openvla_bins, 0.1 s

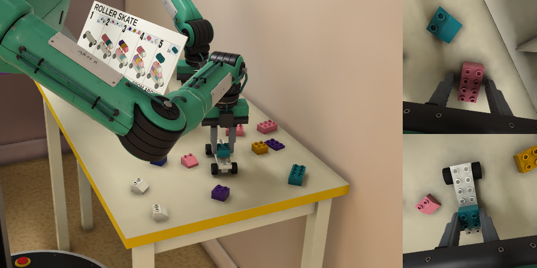R 52 33 1539, -1 88 47, 99 -5 12, 30. L -18 -99 1866, -3 88 47, -100 -2 -3, 54. Base. Camera 799, 3 -88 -47

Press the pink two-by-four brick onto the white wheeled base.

128 131 129 128 128 128 47 128 128 128 128 128 128 124 128 128 128
